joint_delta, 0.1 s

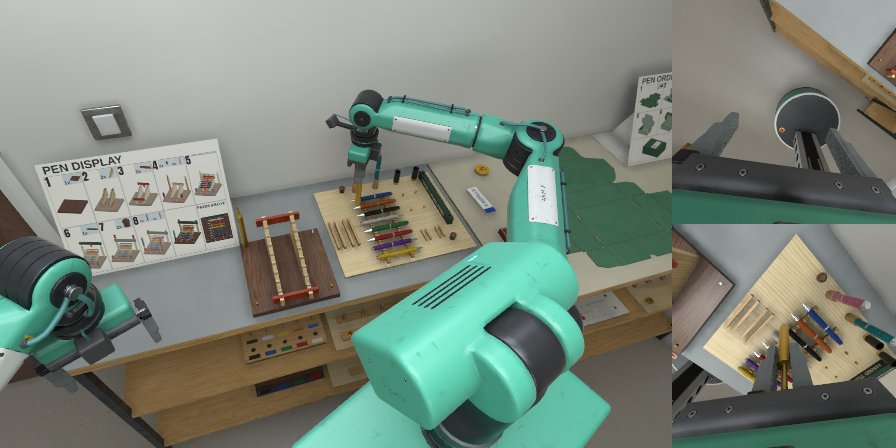R joints 104 56 -103 89 97 -89 0, 631 -389 174, 0 0 -100, 54 -84 0, 16. L joints 121 62 -91 122 -63 104 -116, 426 282 331, 0 0 -100, 0 -100 0, 110. Torso joints 595. Camera 45 200 915, 50 -44 -75, -63 -78 4

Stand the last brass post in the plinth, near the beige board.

R500450500501510507429484 L501500501499501501500500 T499
